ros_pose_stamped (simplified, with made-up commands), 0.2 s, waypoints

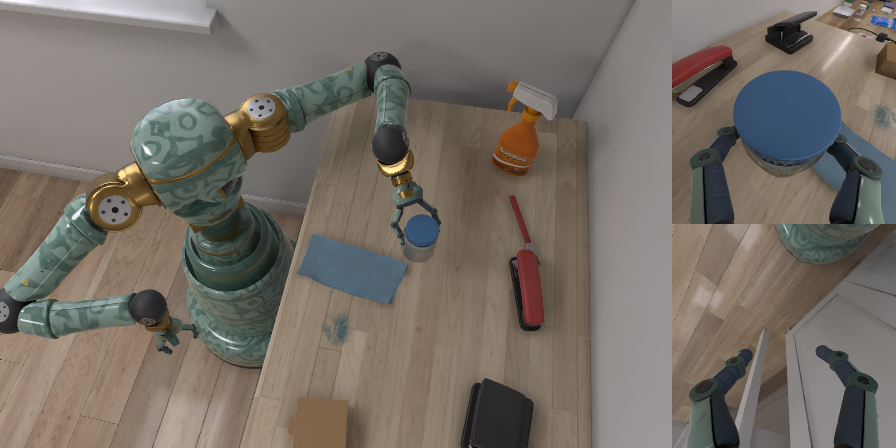R 280 -208 730, 15 0 -99, 0 100 0, 50, tips 0 -31 97, 0 30 97. L 441 282 970, 81 -16 -56, -20 -98 0, 57, tips 0 35 96, 0 -33 97. Camera 749 -55 1829, -42 22 -88, 54 84 -5
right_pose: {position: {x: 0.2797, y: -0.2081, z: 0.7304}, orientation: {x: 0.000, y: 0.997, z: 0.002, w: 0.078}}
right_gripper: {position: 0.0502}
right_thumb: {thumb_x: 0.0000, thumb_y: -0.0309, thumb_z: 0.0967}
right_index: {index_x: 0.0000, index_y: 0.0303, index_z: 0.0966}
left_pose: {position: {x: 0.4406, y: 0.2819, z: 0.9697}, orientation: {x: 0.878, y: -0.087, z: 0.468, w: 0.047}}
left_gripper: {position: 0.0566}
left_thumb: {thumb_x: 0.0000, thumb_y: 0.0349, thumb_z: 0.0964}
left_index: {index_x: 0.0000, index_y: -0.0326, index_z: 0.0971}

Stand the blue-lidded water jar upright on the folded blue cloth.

right_pose: {position: {x: 0.2796, y: -0.2086, z: 0.7304}, orientation: {x: 0.000, y: 0.997, z: 0.002, w: 0.078}}
right_thumb: {thumb_x: 0.0000, thumb_y: -0.0310, thumb_z: 0.0967}
right_index: {index_x: 0.0000, index_y: 0.0306, index_z: 0.0966}
left_pose: {position: {x: 0.4362, y: 0.2406, z: 0.9683}, orientation: {x: 0.869, y: -0.153, z: 0.463, w: 0.081}}
left_gripper: {position: 0.0421}
left_thumb: {thumb_x: 0.0000, thumb_y: 0.0070, thumb_z: 0.0910}
left_index: {index_x: 0.0000, index_y: 0.0070, index_z: 0.0832}
